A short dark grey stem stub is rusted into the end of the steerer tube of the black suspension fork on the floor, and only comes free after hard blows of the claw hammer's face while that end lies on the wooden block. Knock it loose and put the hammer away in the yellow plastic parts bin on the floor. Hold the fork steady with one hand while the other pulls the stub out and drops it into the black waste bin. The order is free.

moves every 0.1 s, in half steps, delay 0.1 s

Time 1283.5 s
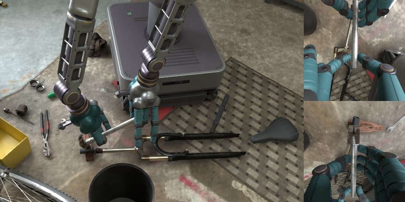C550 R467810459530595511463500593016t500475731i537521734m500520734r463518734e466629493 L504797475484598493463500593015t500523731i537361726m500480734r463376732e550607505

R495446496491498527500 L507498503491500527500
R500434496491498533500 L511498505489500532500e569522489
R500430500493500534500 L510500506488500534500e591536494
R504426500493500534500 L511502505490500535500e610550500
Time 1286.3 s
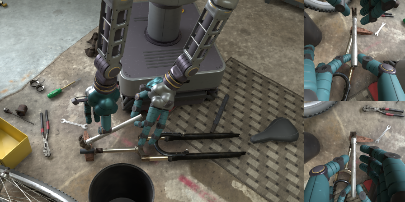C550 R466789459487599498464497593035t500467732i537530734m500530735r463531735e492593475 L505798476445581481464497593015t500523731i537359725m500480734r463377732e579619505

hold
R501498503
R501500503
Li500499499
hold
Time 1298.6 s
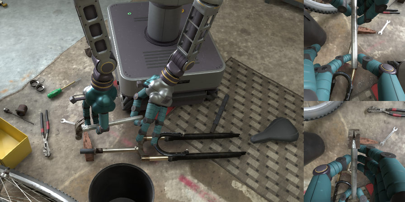C550 R464791458489599488462507592015t500476731i537520734m500519734r463519735e456596480 L505798476448581473463508593014t500523731i537376732m500481733r463361727e568617505

hold
hold
R501494503t500509497i500495498m500494498r500494498 L500498500
R501496503t500499500i500499500m500499500r500499500
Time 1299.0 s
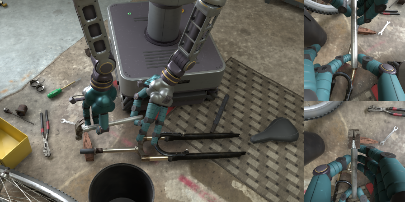C550 R464792458490599489462506592015t500476731i537520734m500519734r463519735e456596480 L505797476448581473463507593014t500523731i537376732m500481733r463361727e570617505

Ri500501500m500501500r500501500
Rt500499500i500501500m500502500r500502500
R502490501t500499499i500502499m500502499r500502499
Rt500496500i500506500m500506500r500507500
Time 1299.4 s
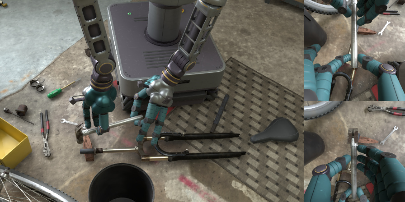C550 R464792458491599489462507592018t500474732i537521735m500521735r463520736e456596480 L504797476448581473463507593014t500523731i537376732m500481734r463361727e570617505

Rt500492500i500509500m500509500r500511499
Rt500494500m500508500
Rt500496500i500505500r500505499 L501494503t500490496i500501501m500512495r500497498
Lt500489496m500514495
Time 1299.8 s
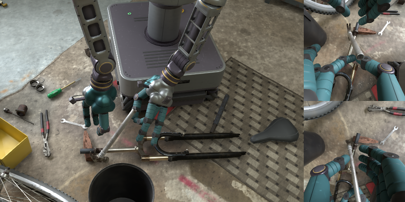C550 R464791458491599489463507592032t500468732i537529735m500529735r463529735e456596480 L504798476448581473463507593000t500517729i537376732m500494728r463361727e570617505

Lt500488496m500515494
Lt500506503i500489495m500489506r500491494
Lt500501503i500459474m500495505r500474480
Lt500500502
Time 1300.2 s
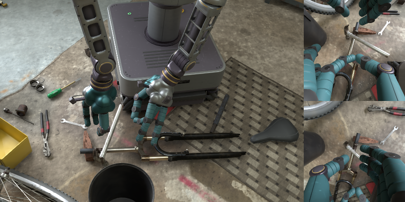C550 R464791458491599489462507592035t500467732i537531735m500530734r463531734e456596480 L504797476448581473463507593000t500517730i537375732m500493730r463360726e570617505

Lt500498501m500502502
Lt500496500m500503500
Lt500495500
hold
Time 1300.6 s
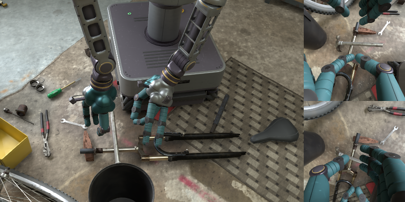C550 R464791458491599489463507592035t500467732i537531735m500530734r463531734e456596480 L504797476448581473463507593000t500517732i537336707m500489735r463337708e570617505

Lt500497499i500501500m500506498r500500499
Li500508507r500507506
Rt500498501i500502501m500501501r500502501 Li500509507r500508507
Rt500485505i500524506m500515504r500524506 Li500505504
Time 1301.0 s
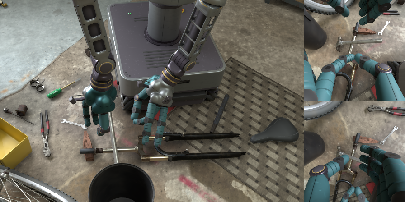C550 R464791458491599489463507592035t500467732i537531735m500530734r463531734e456596480 L504797476448581473463507593000t500515732i537341711m500490735r463341712e570617505

Rt500462508i500570504m500543507r500570504 Lr500501501
Rt500431504i500609485m500566503r500609485
Rt500431498i500598474m500567497r500598474 Li500496497
Rt500447493i500559475m500546493
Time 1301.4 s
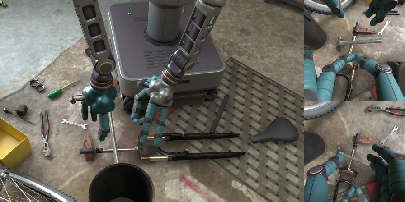C550 R464791458491599489463506592106t500435740i537595741m500569742r463595740e456596480 L504797476448581473463507593000t500515732i537350719m500491735r463346716e570617505

Rm500524494r500524485 Lt500498499m500504498
Rt500487495i500516487r500516488
Rt500493497r500512491
hold
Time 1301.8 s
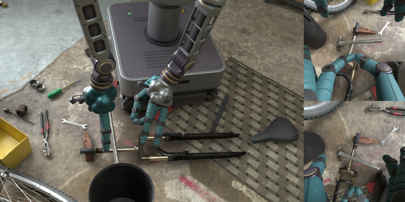C550 R464791458491599489462506592202t500384734i537655715m500615735r463657713e456596480 L504797476448581473463507593000t500515732i537348717m500491734r463346716e570617505

Rt500507499m500496500 L504488502501500498500t500500499m500502499
Rt500513500m500490500 L509466504504498495500t500508500i500495496m500492500r500496497
Rm500488500 L516440502506496492500t500515500i500494495m500480501r500492493
Rt500509500m500489500 L521416502510494487500t500519500i500489490m500475500
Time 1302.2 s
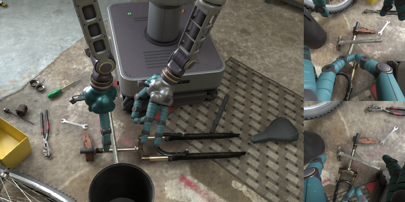C550 R464791458491599489463507592195t500388732i537664707m500611735r463664707e456596480 L505795476449582473462507592000t500517732i537347716m500490734r463346715e569614503

Rt500506500m500489500 L526404504513494484500t500517500i500494494
Rt500506500m500489500 L526394504516494483500i500494494r500494494e471368466
R501496503500498500500t500506499m500489499 L527394507518494483500i500494494r500494494e478370474
R502496505503490499500t500507499m500489499 L528394505517490485500t500502500i500493494m500499500r500494494e472372484
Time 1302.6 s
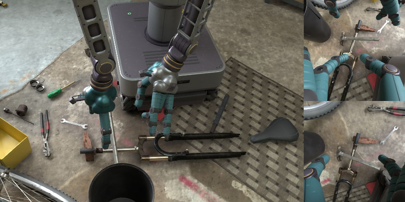C550 R464791458491599489463507592170t500398733i537664706m500596735r463664707e456596480 L511777477459588477458504591042t500536732i537344714m500466734r463342713e561590496

R501498509503482499500t500507500m500489500 L530396506517488485500i500493494r500496497e451376497
R502498512505474498500t500508500m500488500 L533394505514484486500e443380507
R502500516508468497500t500508500m500487500 L534394505513482488500i500494494r500494494e444386516
R505498513508466497500t500509500m500488500 L537396504513478490500i500494495r500495495e460388518
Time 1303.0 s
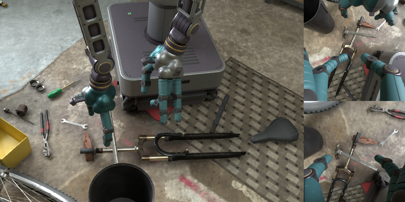C550 R464792460493599491452505588149t500405732i537664706m500583734r463664707e458595479 L518757478470594482449500586044t500538732i537341711m500465734r463341711e550564495

R505500515508466497500t500509500m500488500 L538398503513474490500e475392520
R504500517508466497500t500509500m500488500 L538398503511472489500i500494494e492396519
R501498513508464497500t500510500m500488500 L538396503510472491500e506396518
R503500514508466497500t500510500m500488500 L539396505510472491500i500496496e521398517
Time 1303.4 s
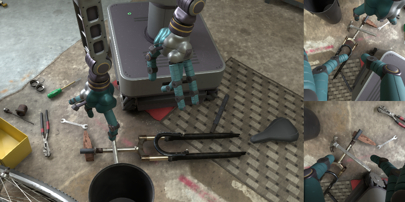C550 R465793463497600495432502573124t500415732i537664706m500568734r463664707e462595478 L526736479479596484434498575044t500538732i537339709m500465734r463336707e542541500

R505502515510466497500t500511500m500488500 L542398504512472492500i500494495e536400517
R506502518510466497500t500510500m500488500 L540398501512470492500e554402516
R505500515508466497500t500510500m500488500 L540398501510472491500i500496496
R502502516508466497500t500511500m500488500 L538398503510472491500i500500499
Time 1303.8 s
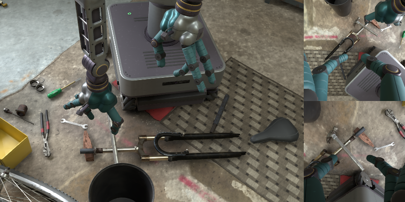C550 R467794465501600501416500554099t500426732i537664706m500553734r463664707e468596477 L535716479487598487419497559044t500538732i537336707m500465734r463336706e545519505

R507506514508466497500t500512500m500488500 L533396503512472492500i500501501
R510510513507466499500t500512500m500488500 L528398501511472494500
R514516512506466500500t500512500m500495500 L520398499511474494500
R514522512504464500500t500512500m500496500 L507398499510476496500
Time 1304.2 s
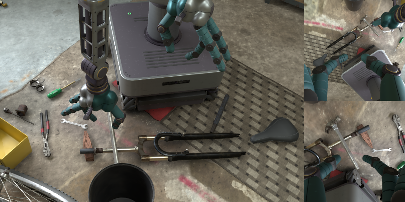C550 R468796468502600506405500531072t500439732i537664706m500539734r463664707e473599477 L542695480495599491409499541044t500538732i537335706m500465734r463336706e558500511

R519526512504464500500t500512500m500498500 L498396499510476496500e587440525
R516528513504466502500t500512500 L487398499508478497500e583448525
R519528512504468502500t500513500 L478398495507480499500e569454526
R517528511502468501500t500502499i500499501m500497499r500499500 L469400496507482499500e566466523
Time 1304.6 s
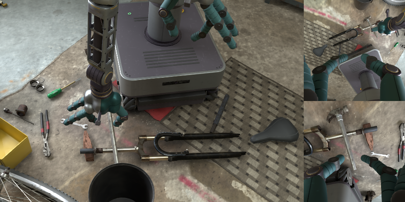C550 R471802471501599511400500506055t500452732i537664706m500535734r463664707e481605479 L541675479499600495403500524044t500538732i537336707m500465734r463336706e572485518

R514524508502472501500t500505498i500494505m500489497r500496504 L466406495506482500500e556472521
R513518510502476501500t500504500i500501500m500500501r500501499 L469418496506484500500e543480517
R512514507502480501500t500505500i500499501m500497500r500500501 L473430498506488502500e539488510
R508510506499486502500t500499501i500503497m500506502r500502498 L479444498504490502500e538496503
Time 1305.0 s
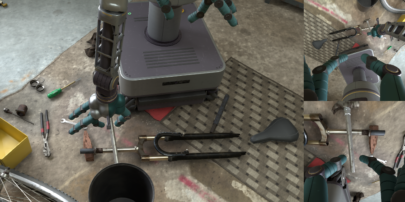C550 R474807473498599513401500485041t500459731i537661709m500529733r463662708e487612481 L535656478500600498401500511044t500538732i537336707m500465734r463336706e580477525

R506506502499490502500t500499500m500503500 L486460497502494501500
Rt500501500m500504500 L492478499
Rm500502500r500504496 L497492501502500501500
hold
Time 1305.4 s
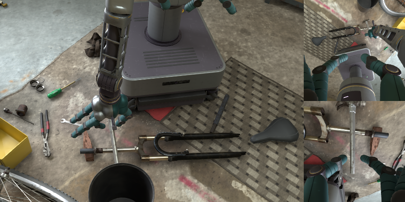C550 R475810474496599514403500476045t500460732i537663707m500534734r463660710e490615483 L532648478500600499400500506044t500538732i537336707m500465734r463336706e585475527

hold
hold
hold
hold
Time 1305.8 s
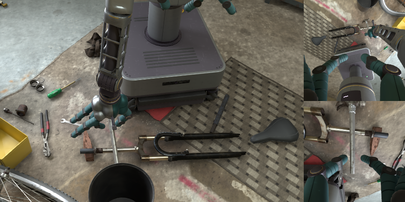C550 R475809473496599513403500477044t500462732i537664706m500534734r463661710e490614483 L532648478500600500400500506044t500538732i537336707m500465734r463336706e585475527

R499498502 L501498503
hold
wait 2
R503512503t500501500m500499500r500504497
R504530506i500500501m500498500
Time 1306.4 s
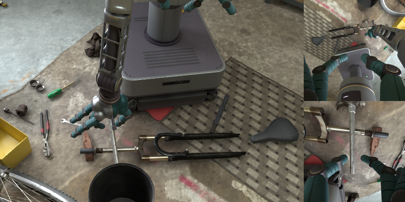C550 R475810474496599513403500477044t500462732i537664706m500534734r463661710e490615483 L532648478500600500400500506044t500538732i537336707m500465734r463336706e585475526

R504540510t500505499i500496504m500493498r500499500
R505538509t500501500i500500501m500499500r500501499
R504530506t500504499i500497503m500494499r500498502
R504524506t500500501i500502498m500503501r500503498
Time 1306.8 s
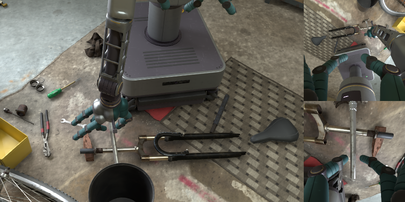C550 R476817475497599514403500477038t500464731i537662708m500530733r463662708e491623487 L532648478500600500400500506044t500538732i537336707m500465734r463336706e585475527

R503512503m500502501
hold
Ri500505495
hold
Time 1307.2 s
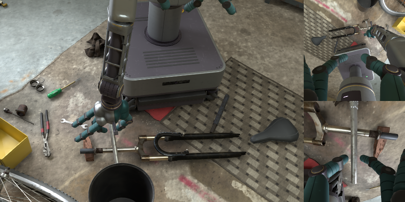C550 R477821476497599514403500477039t500464732i537660711m500532734r463665706e491627490 L532648478500600500400500506044t500538732i537336707m500465734r463336706e585475527

hold
Rt500506500i500504496m500495500
hold
hold
Rt500506500m500495500
